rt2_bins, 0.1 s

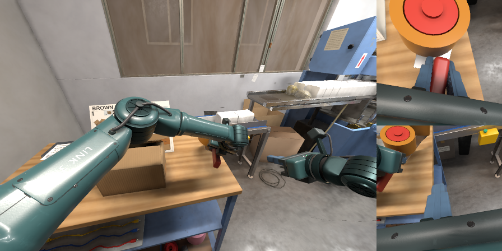R 481 -235 184, 75 35 -57, 42 -91 0, 0. L 591 -46 117, 60 25 -76, 0 -95 -31, 22. Base. Head 8 30. Camera 119 12 506, 86 12 -50, 14 -99 0

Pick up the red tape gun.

0 128 128 128 128 128 128 255 127 129 141 145 134 110 255 128 128 128 128 128
